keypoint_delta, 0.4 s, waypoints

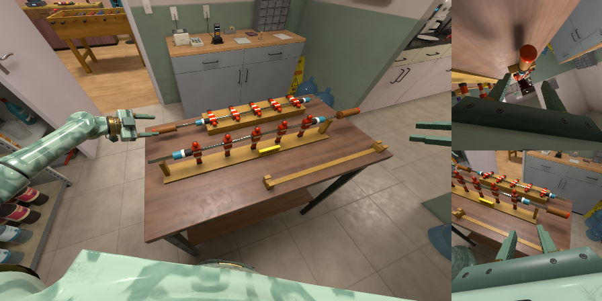R 558 300 318, -52 51 69, 65 -29 70, 42. L -303 421 484, 72 45 53, -27 -52 81, 63. Base. Head 7 50. Camera 522, 0 77 64, 100 0 0

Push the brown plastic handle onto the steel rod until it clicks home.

R500500500 L485429489488474537513523461 B500500500 E501500
